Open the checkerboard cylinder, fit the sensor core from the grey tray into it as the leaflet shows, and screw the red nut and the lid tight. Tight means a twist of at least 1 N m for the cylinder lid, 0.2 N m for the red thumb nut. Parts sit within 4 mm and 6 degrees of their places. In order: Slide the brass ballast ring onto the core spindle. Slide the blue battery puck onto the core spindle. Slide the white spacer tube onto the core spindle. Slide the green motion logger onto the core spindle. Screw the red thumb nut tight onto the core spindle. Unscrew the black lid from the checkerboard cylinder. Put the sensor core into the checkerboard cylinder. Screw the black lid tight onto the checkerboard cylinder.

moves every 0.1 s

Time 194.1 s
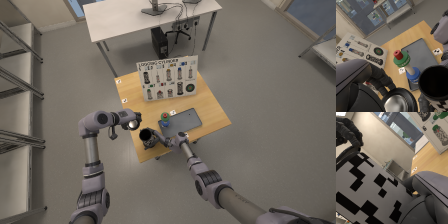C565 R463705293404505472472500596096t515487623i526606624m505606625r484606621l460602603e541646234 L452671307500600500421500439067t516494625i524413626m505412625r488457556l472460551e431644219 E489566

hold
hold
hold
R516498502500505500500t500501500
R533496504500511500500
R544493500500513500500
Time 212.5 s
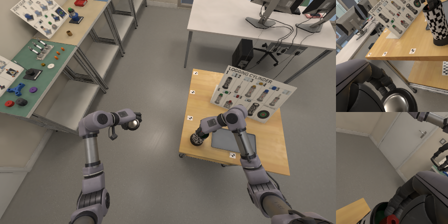C566 R549682297495600501403495476014t515533623i522559624m505564624r488543555l472540551e590646228 L449674308500600500422500438067t514495625i524413626m505412625r488457556l472460551e430647220 E489566

Rt503519493i500495498m500487494l500500499
Rt502511497i500499500m500491496
Rt501507498i500501500m500493497
Rt500504499i500502501m500495498
Rt500503500m500496499
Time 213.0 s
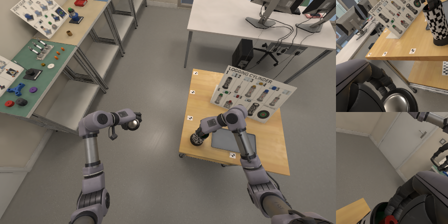C566 R549682297494600501403495476015t516532623i522562625m505563624r488543555l472540550e590646228 L449674308500600500422500438067t515495625i524413626m505412624r488457556l472460551e430647220 E489566

Rt499502500i500502501m500497499r500500501l500500501
Rt499501500i500499500m500500501r500499502l500499502
Rt499500500i500499500r500499503l500499503
R500501500t500499500i500499500r500499503
R500499500t500496500i500502500m500501500r500499504l500499504
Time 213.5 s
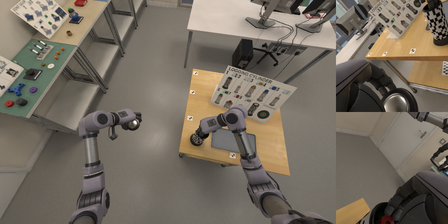C566 R549682297495600501403495477014t515533623i522562625m505563625r488542559l472539553e590646228 L449674308500600500422500438067t515495625i524413626m505412624r488457556l472460551e430647219 E489566

R500495500t500494501i500505500m500504500r500498506l500498505
R501489500t500494501i501506500m500504500r500498507l500498506
R501483502500502500500
R501476505500506499500r500500502
R502477507499511499500t500499500
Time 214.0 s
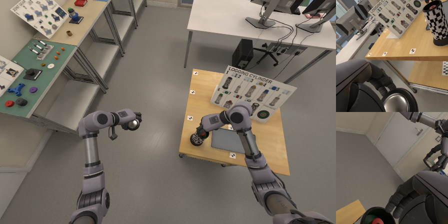C566 R550673299496600501402496483026t515527624i522568625m505567625r489540566l473537560e594645230 L449674308500600500422500438067t515495625i524413626m505412624r488457556l472460551e430647219 E489566

R504487509499515500500
R505496511500517500500
R504499511500517500500
R503500511500518500500
R504500511500518499500
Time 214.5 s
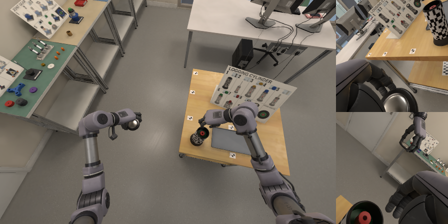C566 R552671305497600501401496516026t515526624i522568625m505567625r489540566l473537560e600642228 L449674308500600500422500438067t515495625i524413626m505412624r488457556l472460551e430647219 E489566

R504500511499517499500
R504500512500517499500
R504500511500517499500 Lt503457491i499521498m500522495
R504499510500517500500
R504499511500517500500
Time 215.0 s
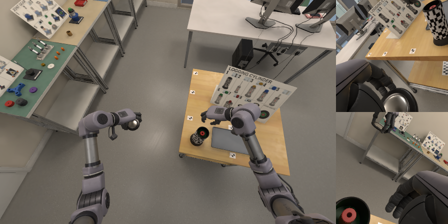C566 R554670311498600501412498547026t515526624i522568625m505567625r489540566l473537560e598643226 L449674308500600500422500438067t515495625i524413626m505412624r488457556l472460551e430647219 E489566

R504500511500518499500
R504500512500518499500
R504500511500517499500
R504500511500517499500
R504500511500517499500
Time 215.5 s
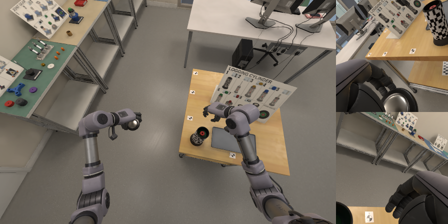C566 R557670317499600500433499574026t515526624i522568625m505567625r489540566l473537560e592646225 L449674308500600500422500438067t515495625i524413626m505412624r488457556l472460551e430647219 E489566

R503500509500514499500
R501499505500507499500
hold
hold
hold
B500499497
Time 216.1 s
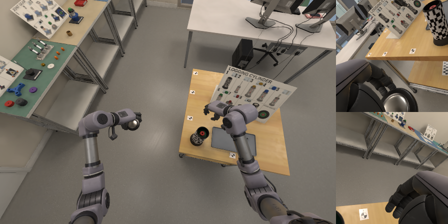C566 R557670319500600500440500580026t515526624i522568625m505567625r489540566l473537560e587648226 L449674308500600500422500438067t515495625i524413626m505412624r488457556l472460551e430647220 E489566

B500497489
B500495476
B499492462
B499489451
B499487440
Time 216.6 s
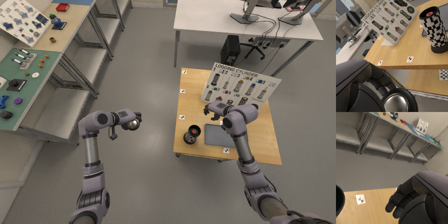C566 R561669323500600500441500581026t515526624i522568625m505567625r489540566l473537560e590647229 L453673314500600500421500439067t515495625i524413626m505412624r488457556l472460551e432646226 E489566

R501500500 B499486433
B499485428
B499484428
B499484428
Lt502457491i499521498m500522496 B499485431
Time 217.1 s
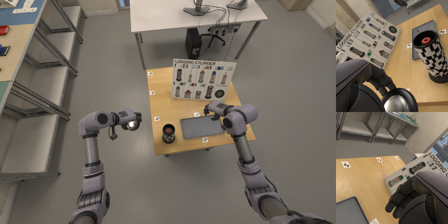C566 R563672315500600500443500582026t515526624i522568625m505567625r489540566l473537560e590650220 L455676308500600500420499441067t515495625i524413626m505412624r488457556l472460551e432649220 E489566

B499486435
B499488442
B499490454
B500493466
B500495478
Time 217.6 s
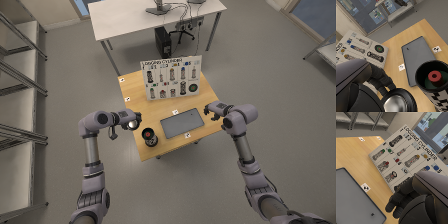C566 R556671318500600500442500581026t515526624i522568625m505567625r489540566l473537560e584649224 L448675309500600500420499439067t513495624i524413626m505412625r488457556l472460551e426648222 E489566

B500498491
hold
Lt505457491i499521498
hold
hold
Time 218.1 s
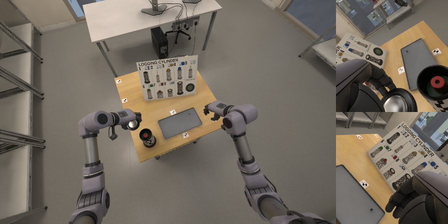C566 R554671319500600500441500581026t515526624i522568625m505567625r489540566l473537560e584649225 L446675309500600500421500439067t514495624i524413626m505412625r488457556l472460551e426648221 E489566

hold
Rt500495501i500505502m500503501r500500501
Rt499484502i502518503m500512502r500498513l500498505
Rt500472501i502526502m500522503r500511539l500501527
Rt500468498i503530497m500527501r497547553l496525546
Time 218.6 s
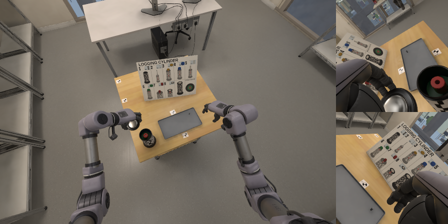C566 R554671319500600500441500581066t515506626i524591628m505584628r489542594l474535577e583649225 L446675309500600500421500438067t514495625i524413626m505412625r488457556l472460551e426648221 E489566

Rt500476497i502520496m500526498r495564540l489558539 Lt506457491i499521498
Rm500518497r496548517l488559517
Rt500496499r498525500
Rr499511498l497516494
R499500499500501501500l498507497
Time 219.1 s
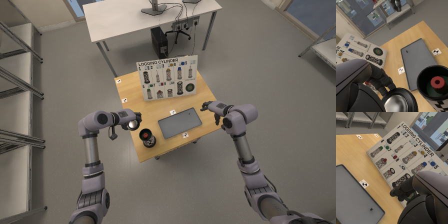C566 R554671319500600500441500581096t515488623i526603625m505606625r484605622l461599604e583649225 L446675309500600500421500438067t516495625i524413626m505412625r488457556l472460551e426648221 E489566

R491502493497503507500 L499500500
R483505487495505513500 L497500500
R479506485494507515500
R479506484494508515500
R479506485494507515500 Lt502457491i499521498
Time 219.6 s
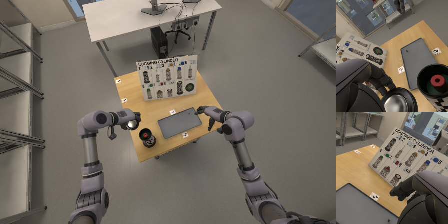C566 R544674311475597492451495587096t515488623i526603625m505606625r484607621l460602603e583650219 L446675309500600500421500439067t516495625i524413626m505412625r488457556l472460551e425648221 E489566

R479506484494507516500
R479506484494507516500
R479506484493507516500
R479506485494507515500
R479507484494507515500
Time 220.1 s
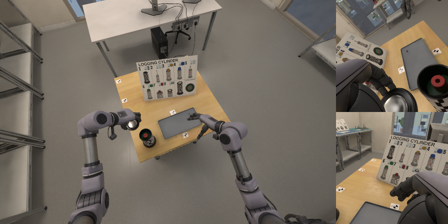C566 R530677302447584487466493594096t515488623i526603625m505606625r484607621l460602603e580650208 L446675309500600500421500439067t515495625i524413626m505412625r488457556l472460551e425648221 E489566

R479507483494507516500
R480507484494507516500
R479508484493508516500
R478508484493507515500
R476510485494507516500
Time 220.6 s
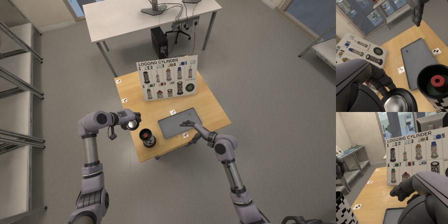C566 R518680294423562487480496598096t515488623i526603625m505606625r484607621l460602603e573651196 L445675309500600500421500438067t515495625i524413626m505412625r488457556l472460551e425648221 E489566

R476512488495507516500
R474515491496507516500
R471519494496507516500
R468524499497506517500
R466528503498506517500
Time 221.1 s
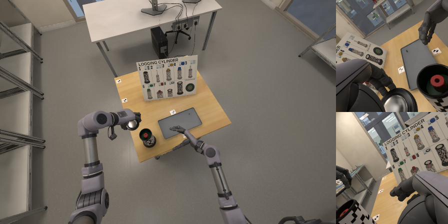C566 R501690291406534494494499600096t515488623i526603625m505606625r484607621l460602603e560651192 L446675309500600500421500438067t515495625i524413626m505412625r488457556l472460551e425648221 E489566

R465532506498506517500
R464533508499505516500
R462531509499503515500
R461527509499499512500
R461519508500493507500
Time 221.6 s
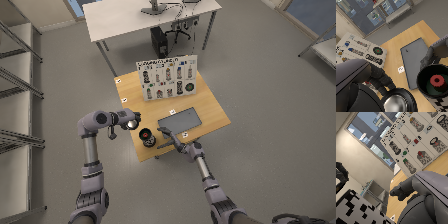C566 R479705295400507498498501600096t515488623i526603625m505606625r484607621l460602603e549654209 L446675309500600500421500438067t515495625i524413626m505412625r488457556l472460551e425648221 E489566

R461512507500488503500
R463507504500486501500 Lt505457491i499521498m499522495
R466505500500486499500
R469504497500487499500
R473503496500490499500
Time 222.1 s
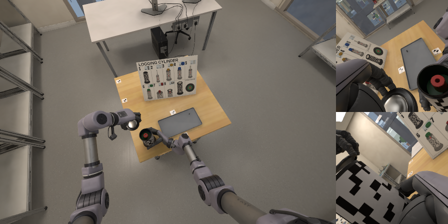C566 R460709295403504474474501597096t515488623i526603625m505606625r484607621l460602603e538651231 L445675309500600500421500438067t516495625i524413626m505412624r488457556l472460551e425648221 E489566

R484501497500494499500
R495500499
R500501499i500502499
Ri500502499
hold
Ri500503499
Ri500504499 L500500499
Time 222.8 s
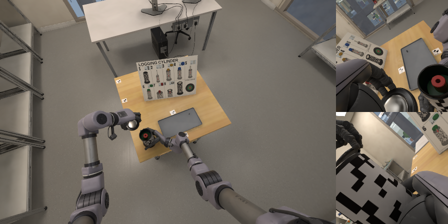C566 R458709295404505471471501596096t515488623i526604625m505606625r484607621l460602603e536650235 L446675309500600500421500438067t516495625i524413626m505412624r488457556l472460551e425648221 E489566

L499500499
Ri500502499 L499500499
Ri500499500 Lt502457491i499521498
hold
hold
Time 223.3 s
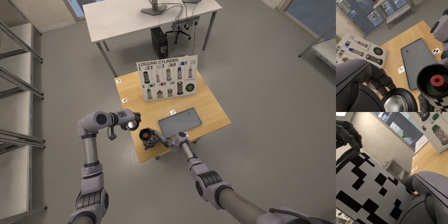C566 R457709294404505471471501596096t515488623i526606624m505606625r484607621l460602603e536650235 L445675309500600500421500438067t515495625i524413626m505412624r488457556l472460551e425648220 E489566

Rt500503501i499492502m500496500r500496500l500498501
Rt500504501i499490501m500495500r501494500l501497502
Rt500504501m500495500r501494500
Rt500505501i500495500m500495500r501494500
Rt500506500i499495500m500495500r501494500
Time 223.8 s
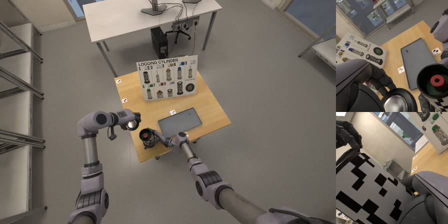C566 R457709294404505471471501596090t515493624i525595625m505601625r485599621l461599605e536650235 L445675309500600500421500438067t514495625i524413626m505412624r488457556l472460551e425648220 E489566

Ri499494500m500495500r501494500l500501500
Rt500504500i499495500m500495500r501494500
Rt500504500i499494500m500495500r501494500
Rt500505500i499494500m500495500r501494500l500502499 Lt505457491i499521498
Ri499495500m500495500r501494500
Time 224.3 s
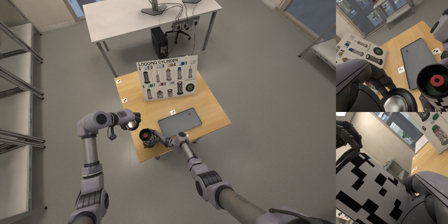C566 R458709294404505471471501596073t515501625i524586625m505593625r485590621l461600604e536650235 L445675309500600500421500438067t514495625i524413626m505412624r488457556l472460551e425648220 E489566

Rt500504500i499495500m500495500r501494500l500502499
Rt500505500i500499500m500495500r500495500
Rm500495500r500495500
Rt500504500i500501500m500495500r500495500
Rt500504500m500495500r500495500
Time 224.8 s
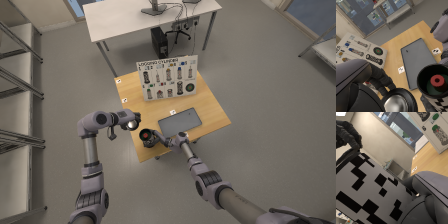C566 R457709294404505471471501596062t515507624i524584625m505585625r486582621l460602603e536650235 L445675309500600500421500438067t515495625i524413626m505412624r488457556l472460551e425648220 E489566

Rt500504500m500495500r500500501
Rt500499500m500495500r500501500
Rm500495500
Rm500495500
Rt500501500i500499500m500501500
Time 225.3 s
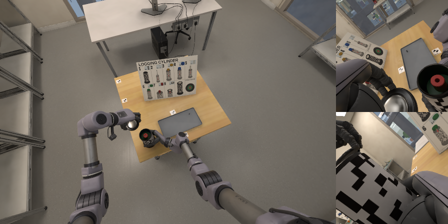C566 R457709294404505471471501596059t515507624i524584625m505578625r486583622l460602603e536650235 L445675309500600500421500438067t515495625i524413626m505412624r488457556l472460551e425648220 E489566

Rt501517499i499491500m500497499r500498500
Rt502533495i499483499m500493498r500496500l500499501
Rt503541490i498478497m500488497r500494500l500498501
Rt502536491m500488497r501493499l500498501
Rt502536490i498477496m500484496r501492499l500497501
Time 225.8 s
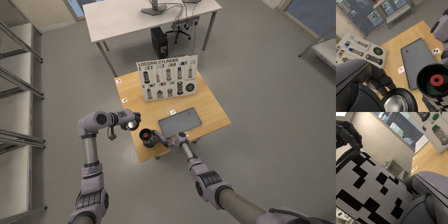C566 R457709294404505471471500596047t516516623i523580624m505577625r486581622l461600604e536650235 L445675308500600500421500438067t515495625i524413626m505412624r488457556l472460551e425648220 E489566

Rr501492499
Rl500497501
hold
Ri499481497m500487496r501493499l500497501
R500501500
R500503500
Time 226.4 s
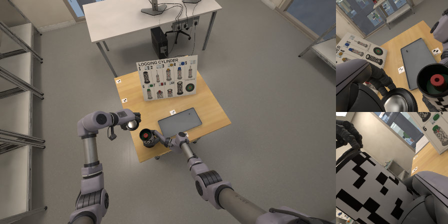C566 R457709294404505471471500596046t516515623i523577624m505575625r486579622l461598605e536650236 L445675309500600500421500438067t515495625i524413626m505412624r488457556l472460551e425648220 E489566

R501504500
hold
hold
Rt500538491i499482498r500493499l499499500 L510501493500493500500
Rl499499500 L521503486500485500500
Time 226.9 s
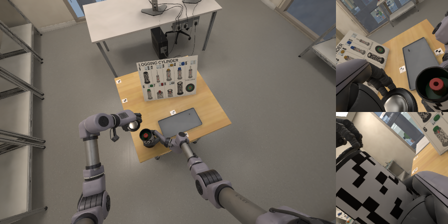C566 R457709295404506471471499596046t517515623i523577624m505575625r486579622l461597606e536650236 L448675306500600500426500433067t515495625i524413626m505412624r488457556l472460551e426649218 E489566

Rl499499500 L525504483500483500500
Ri499482497l499499500 L524504484500483500500
Rl498500500 L524504484500483500500
Rt499538490i499482497l498500500 L524505484500484500500
Ri499482498l498500500 L518508488500488500500t503457491i499521498
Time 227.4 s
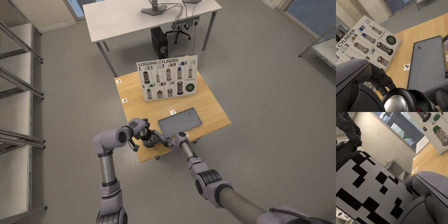C566 R457709295404505471471499596046t517515623i523577624m505575625r486579622l461598606e536650237 L461678298500600500451500413067t515495625i524413626m505412624r488457556l472460551e443654204 E489566

Rt499537491i499482498l498501499 L512512491500492500500
Ri499482498l498501499 L506512496500496500500
Ri499482497l498501499 L503509498
Ri499481497m500488497l498500500 L500505500
Rt499537491l498500500 L500503500500500500500
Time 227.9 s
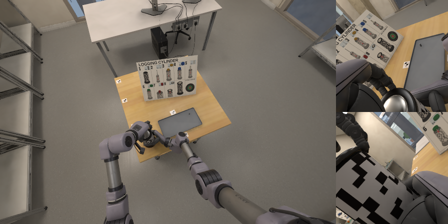C566 R457709295404505471471500596046t516515623i523577624m505575625r486579622l461598605e536650236 L463682296500600500456500410067t515495625i524413626m505412624r488457556l472460551e449654199 E489566

Ri499482498l498501499
Ri499482498l497502499
Ri499482498l497501499 L500502500500502500500
Ri499482497l498501499 L500502500500513500500
Ri499481497l497501499 L500501500500524500500
Ri499482497m500488496l498501499 L499501499500529500500
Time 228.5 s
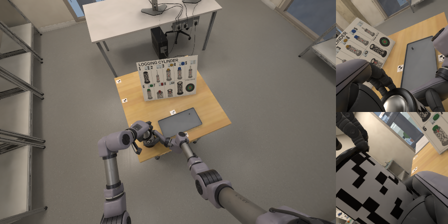C566 R457709295404505471471500596046t516515623i523577624m505575625r486579622l461599605e536650236 L463682296499600500440500420067t515495625i524414625m505412624r488457556l472460551e446654202 E489566

Rt498537491i499483498l497501499 L500501499500530500500
Ri499483498l497501499 L500502500500530499500
Ri499483498l497501499 L499502499500530499500
Ri499482498l497501499 L499502499500530500500
Ri499482497l497501499 L500502499500531500500
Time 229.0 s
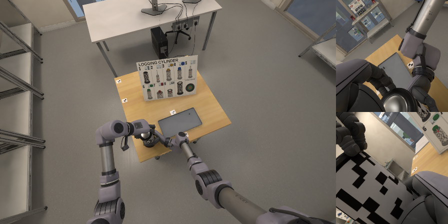C566 R457709295404505471471500596046t516515623i523578624m505575625r486579622l461599605e536650236 L463682296499600500407499463067t515495624i524414626m505413624r488457556l472460551e440652214 E489566

Ri499482497l497502499 L500501499499531499500
Ri499482497l497502499 L500501500499531499500
Ri500483498l497502499 L500502500500530499500
Ri500483498l500498501 L500501499500528499500
L500498499499518500500
